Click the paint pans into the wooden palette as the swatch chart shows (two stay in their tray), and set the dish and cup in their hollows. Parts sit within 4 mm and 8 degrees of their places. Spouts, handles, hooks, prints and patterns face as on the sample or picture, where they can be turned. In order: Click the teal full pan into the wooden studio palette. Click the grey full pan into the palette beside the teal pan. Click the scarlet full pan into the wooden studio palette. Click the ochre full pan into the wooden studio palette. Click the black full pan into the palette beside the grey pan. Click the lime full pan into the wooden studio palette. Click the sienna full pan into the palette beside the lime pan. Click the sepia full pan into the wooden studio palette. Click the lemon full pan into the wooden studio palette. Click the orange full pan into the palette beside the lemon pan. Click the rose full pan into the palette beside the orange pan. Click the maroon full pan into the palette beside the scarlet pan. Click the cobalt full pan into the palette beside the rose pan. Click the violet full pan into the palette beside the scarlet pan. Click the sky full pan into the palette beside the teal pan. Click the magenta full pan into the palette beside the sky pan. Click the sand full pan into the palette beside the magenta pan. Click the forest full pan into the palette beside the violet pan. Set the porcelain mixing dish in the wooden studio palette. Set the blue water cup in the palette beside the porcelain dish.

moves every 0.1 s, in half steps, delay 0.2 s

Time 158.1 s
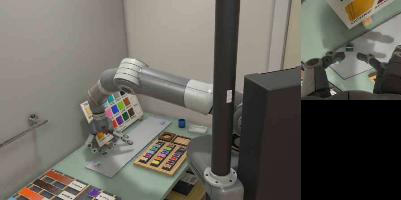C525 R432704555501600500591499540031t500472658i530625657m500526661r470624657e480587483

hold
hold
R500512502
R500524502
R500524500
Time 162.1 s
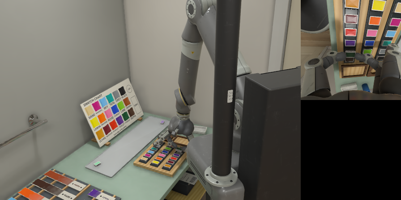C525 R521703546489599507415487550022t500475657i530611668m500521660r470617664e543540514

R502516498t500515493i500503497m500477487r500498502
R500512500t500516492i500501499m500475485r500495503
R500512500t500517491i500501500m500474484r500494504
R500516500t500518491i500501500m500473484r500496503
R500520500m500472483r500499500
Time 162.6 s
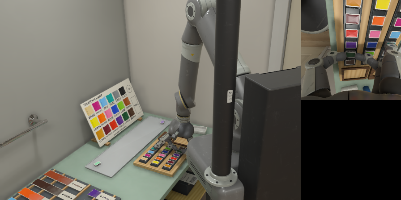C525 R522706545489599507415488550022t500476658i530609670m500521660r470612667e543543517

R500524500i500499501m500471483
hold
hold
R500514502t500513495i500499500m500476488r500501499
R500506502t500504499i500499500m500491497
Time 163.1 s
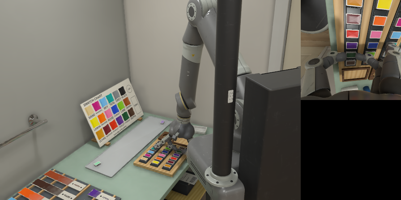C525 R522707545489599507415487550022t500477656i530609670m500523660r470607671e544543518

R500504502t500499500i500501500m500501500r500501499
R500500502t500498500i500500501m500502500
R500490502t500497500i500499501m500503500
R500480500t500500499i500500501m500501500r500502499
R504466506498498498500t500496500i500503498m500505500r500507495
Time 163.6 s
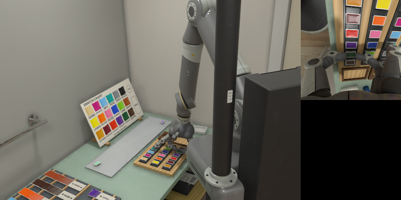C525 R522706546489599507415487550024t500475656i530609669m500523660r470604672e544543518

R509458515498494498500t500489503i500511492m500513502r500515490
R516470529498492498500t500485511i500511492m500520515r500511492
R521490539498490498500t500474519i500511491m500523517r500516488
R523500545500488498500t500472516i500506495m500525513r500511491
R523500547500488498500t500475509i500505496m500520505r500508494
